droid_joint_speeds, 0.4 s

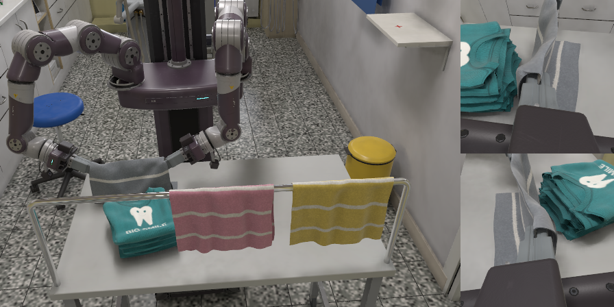R joints 45 56 16 91 -125 -77 1, 402 -278 916, 24 89 -38, 96 -16 23, 2. L joints -10 34 46 95 -72 -65 -9, 405 -67 913, 17 -90 -39, -97 -9 -22, 3. Torso joints 721. Base. Camera 1500 10 1696, -82 9 -57, 12 99 -1

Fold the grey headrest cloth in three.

[0.21, -0.16, 0.23, 0.23, -0.13, 0.25, -0.91, 1.00, -0.10, -0.20, 0.36, 0.17, 0.25, -0.02, -0.97, 1.00, 0.000, 0.000, 0.000, 0.000]
